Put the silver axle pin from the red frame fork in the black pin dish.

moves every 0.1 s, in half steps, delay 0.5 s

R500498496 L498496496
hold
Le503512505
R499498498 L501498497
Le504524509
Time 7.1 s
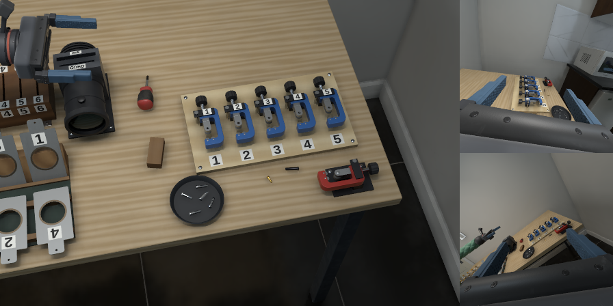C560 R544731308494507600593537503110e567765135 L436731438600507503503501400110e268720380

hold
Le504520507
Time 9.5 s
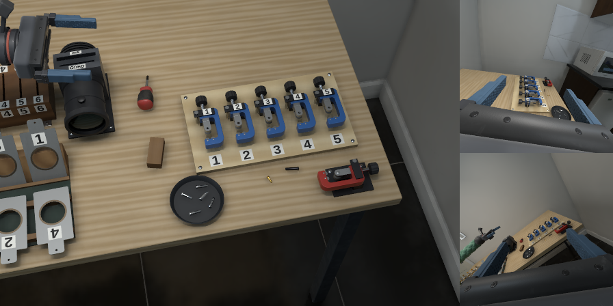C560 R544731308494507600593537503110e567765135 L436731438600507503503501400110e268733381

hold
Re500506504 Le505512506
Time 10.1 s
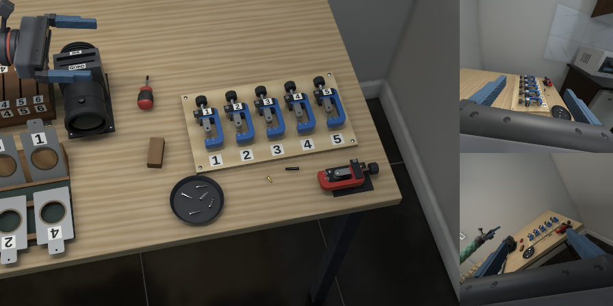C560 R544731308494507600593537503110e567766135 L436731438600507503503501400110e268736381

L511498495499500503500
L524502490499498507500
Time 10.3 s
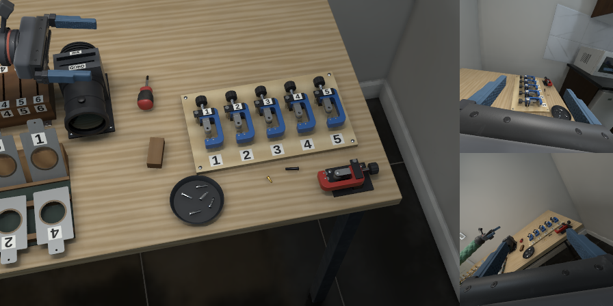C560 R544731308494507600593537503110e567766135 L436731438600507503503501400110e268738381

L544506485498496514500
L561510479497496521500
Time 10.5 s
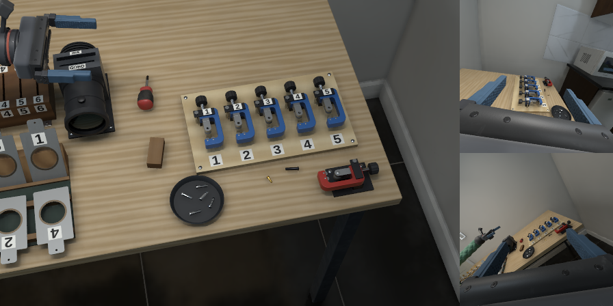C560 R544731308494507600593537503110e567765135 L436731438600507503503501400110e268738381

L574512474495496525500
L577514475496494527500
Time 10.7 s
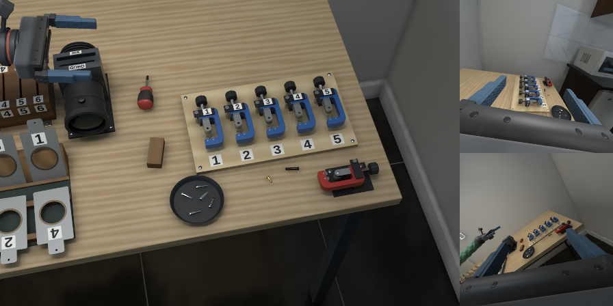C560 R544731308494507600593537503110e567765135 L436731438600507503503501400110e268738381

L581514475495494530493
L590514471494494532500
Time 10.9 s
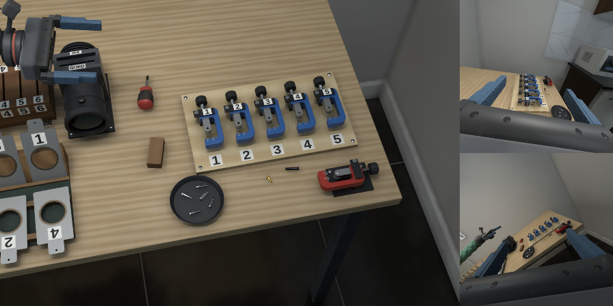C560 R544731308494507600593537503110e567765135 L439732437599511504504500400110e270737383

L597516470494492532483
L600516468493492535500
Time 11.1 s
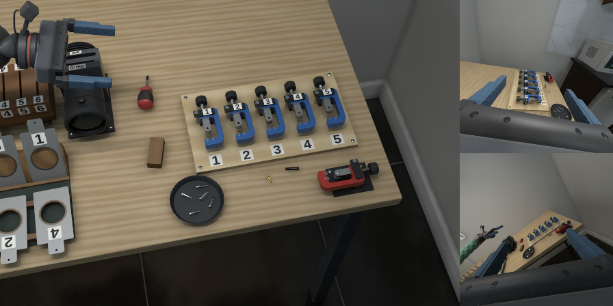C560 R544731308494507600593537503110e567765135 L447733435598519505505499400110e274735387

L597518470493492535487e627452566
L598518467493492535500e635444560
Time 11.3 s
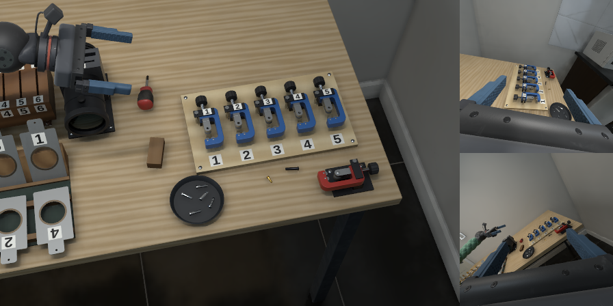C560 R544731308494507600593537503110e567765135 L455735433595529506507498400110e280732393

L595518466495492534488
L595520466495494534500
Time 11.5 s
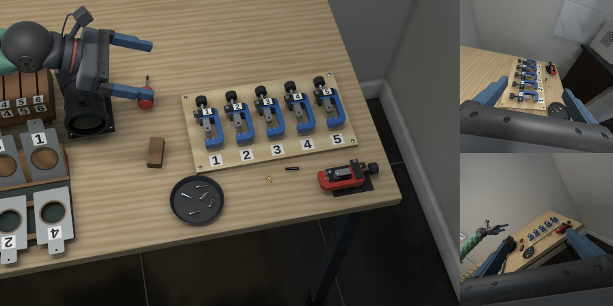C560 R544731308494507600593537503110e567765135 L465737430591540507510496401094e289729400

L593524467493494535487
L593526467493494535500e657454527
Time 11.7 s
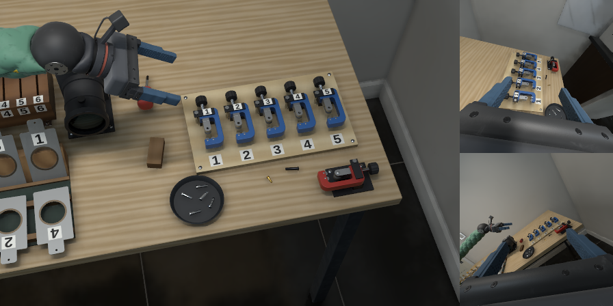C560 R544731308494507600593537503110e567765135 L476739427585552508513494401081e301726408

L591526468495492534488e657450515
L589528469495492534500
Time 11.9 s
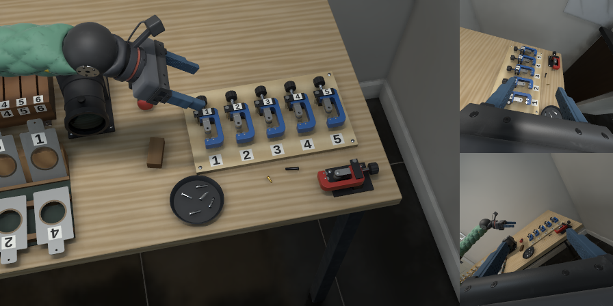C560 R544731308494507600593537503110e567765135 L487742424577563509517494402068e315720414

L589534469493494535487
L586536471493494535500
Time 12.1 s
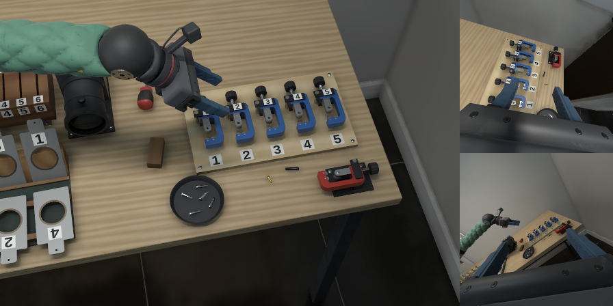C560 R545731308494507600593537503110e567765135 L497745420569572509520494402056e330715419

L583544470495494534488
L580550471494492532500e653492475
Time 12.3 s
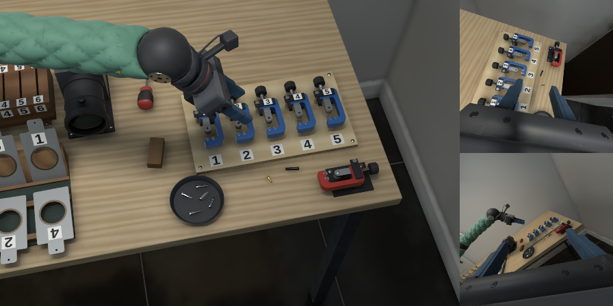C560 R545731308494507600593537503110e567765135 L508748417558581508523494403043e345710422

L578556472494492532500
L570560474495494534500
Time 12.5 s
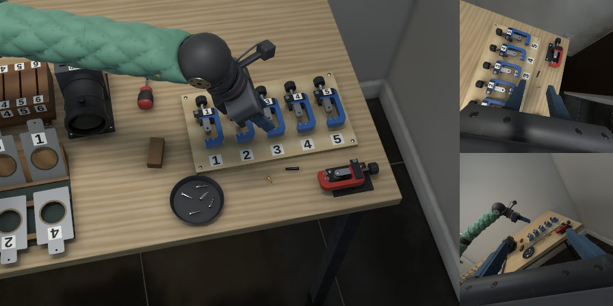C560 R545731308494507600593537503110e567765135 L518751414547588508526494404031e362705423

L560568477494494532500
L545564482495494525500
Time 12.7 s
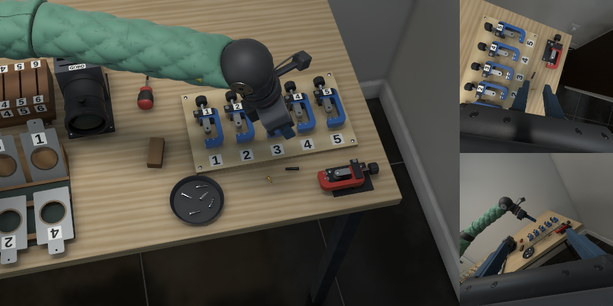C560 R545731308494507600593537503110e567765134 L527756411535593506529495404018e378702422

L530552487497496517497
L516536492
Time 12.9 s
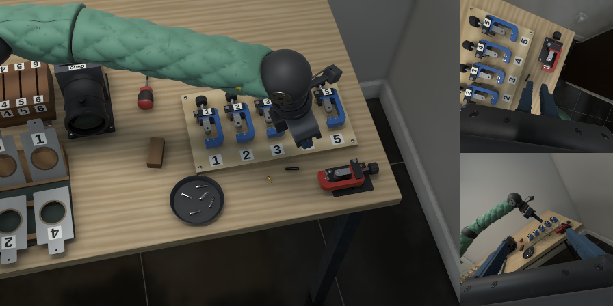C560 R545731308494507600593537503110e567765135 L536762408523597504532496405015e394701420

L507516496
L500504500
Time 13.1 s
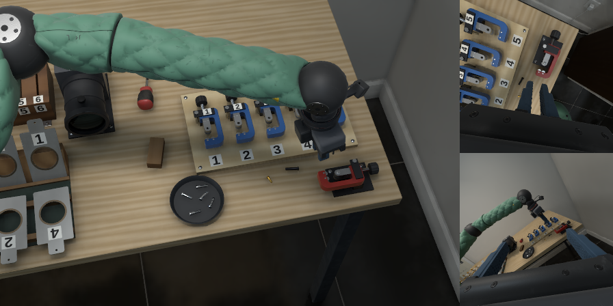C560 R545731308494507600593537503110e567765135 L544769405510599502535498406015e409702417

hold
L498498501
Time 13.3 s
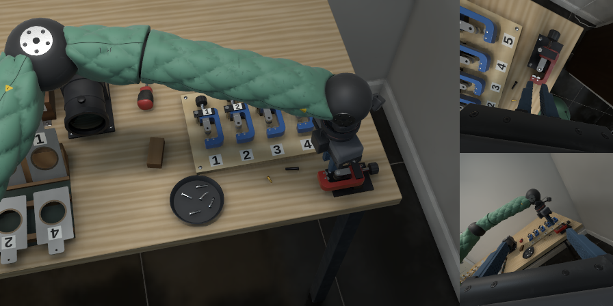C560 R545731308494507600593537503110e567765135 L549776404501600500537499407015e420705413

hold
hold
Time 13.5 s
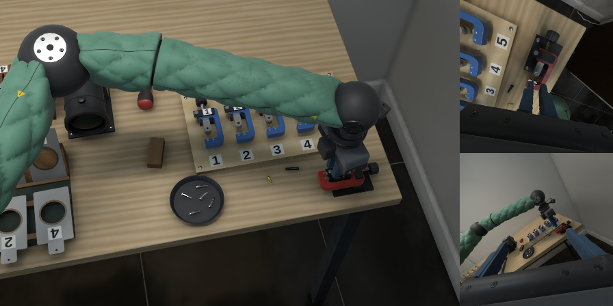C560 R545731308494507600593537503110e567765135 L550780403499600500537500407012e424707412

hold
hold
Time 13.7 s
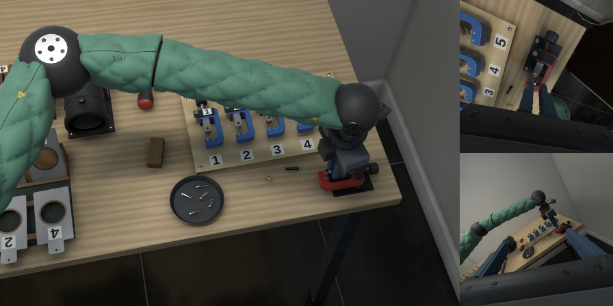C560 R545731307494507600593537503110e567765135 L551780403500600500537500407012e425708412

hold
L496496500
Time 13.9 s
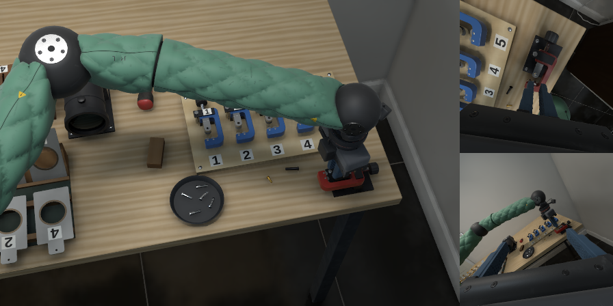C560 R545731307494507600593537503110e567765135 L551780403500600500537500407012e425708412

L494494501
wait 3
L504504504
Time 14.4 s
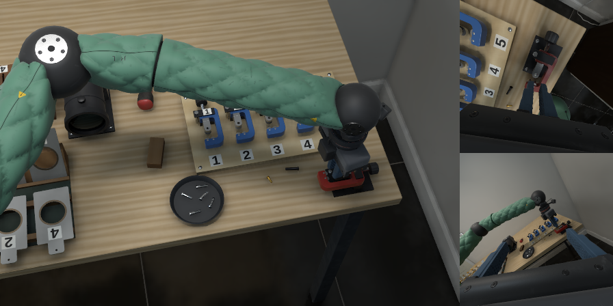C560 R545731308494507600593537503110e567765135 L551780403500600500537500407012e425708412

L511510508
L513518509
